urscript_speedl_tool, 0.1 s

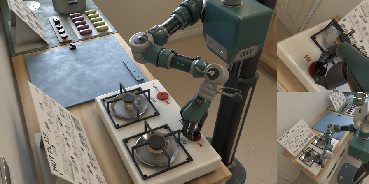R 187 808 727, 0 100 0, -74 1 -67, 30, tips 17 24 125, 24 70 126, 5 68 125, -10 43 56, -22 41 51. Base. Camera 1767, -1 65 76, 100 2 0

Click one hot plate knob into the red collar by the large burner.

speedl(in_tool([0.000, 0.000, 0.000, 0.00, 0.00, 0.00]), a=5)
rq_move(162)
set_thumb([0.000, 0.000, 0.000])
set_index([0.000, 0.000, 0.000])
set_middle([0.000, 0.000, 0.000])
set_ring([0.000, 0.000, 0.000])
set_little([0.000, 0.000, 0.000])
set_base([0.000, 0.000, 0.00])
